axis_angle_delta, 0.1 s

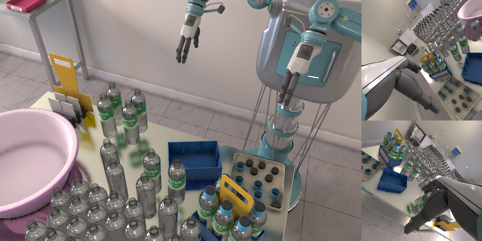R 336 -396 348, 0 0 -100, 100 0 0, 96, tips 15 -12 123, 21 106 124, 4 106 125. L 473 -3 427, 0 0 -100, -100 0 0, 96, tips 15 12 123, 21 -106 124, 4 -106 125. Base. Camera 1259 45 1003, -63 -32 -71, -47 88 2

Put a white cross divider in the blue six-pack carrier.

right position: 0.0 -0.1 0.0
left position: 0.0 -0.1 0.0; rotation: 0.93 -0.35 0.05 0.1
base: 2.5 -5.6 -0.6
